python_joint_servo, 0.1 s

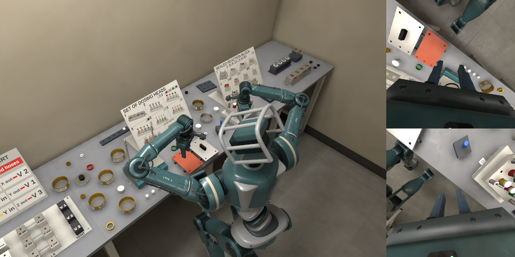R joints 119 55 -96 110 112 -101 -9, 400 -237 1005, 0 -1 -100, 91 -42 0, 27. L joints 139 51 -105 125 -52 92 108, 303 180 1031, 0 -1 -100, -60 80 -1, 37. Torso joints 283. Base. Camera -490 592 2094, 61 -35 -71, -50 -87 0
right.servo_j([2.078, 0.954, -1.683, 1.916, 1.950, -1.760, -0.154])
right.gripper.move(0.027)
left.servo_j([2.431, 0.892, -1.839, 2.190, -0.906, 1.610, 1.882])
left.gripper.move(0.037)
torso.move(0.283)
base.move(0.000, 0.000, 0.000)

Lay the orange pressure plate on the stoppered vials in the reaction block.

right.servo_j([2.078, 0.955, -1.683, 1.917, 1.950, -1.760, -0.154])
left.servo_j([2.431, 0.891, -1.839, 2.190, -0.906, 1.610, 1.883])
base.move(0.004, 0.033, 0.026)
